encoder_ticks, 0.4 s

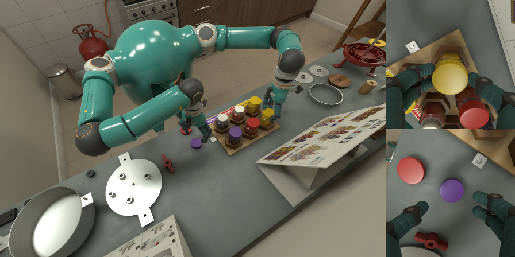R joints 116 45 -66 111 97 -97 60, 421 -17 880, -1 0 -100, 84 54 -1, 62, tips 0 -40 145, 12 39 146, -12 39 146. L joints 88 80 -40 108 93 -103 -160, 498 298 893, 3 0 -100, 87 -50 3, 45, tips 0 32 145, 12 -30 147, -12 -31 146. Torso joints 352. Base. Camera 767 -181 1464, -53 24 -82, 49 87 -6
3370,2558,1297,3315,3148,942,2731,62,0,-40,145,12,39,146,-12,39,146,3051,2963,1598,3280,3109,874,224,45,0,32,145,12,-30,147,-12,-31,146,352,0,0,2048

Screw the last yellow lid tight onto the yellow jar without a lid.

3370,2558,1297,3314,3148,942,2731,63,0,-40,145,12,40,146,-12,39,146,3049,2961,1600,3278,3109,874,541,57,0,38,145,12,-36,146,-12,-36,146,352,0,0,2048
